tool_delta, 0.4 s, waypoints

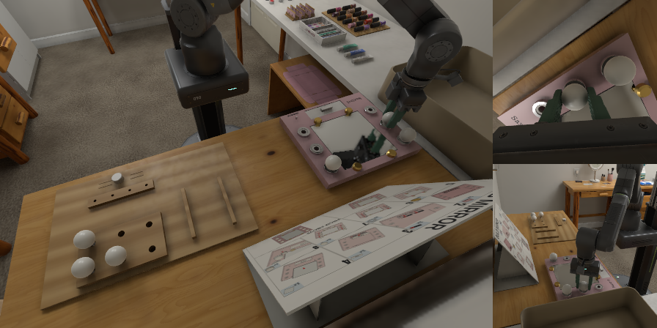R 416 495 522, 0 100 0, -11 0 -99, 38. Base. Camera 553, -2 81 59, 100 3 0

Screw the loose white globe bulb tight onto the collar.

R500500498500500501515 B500500500
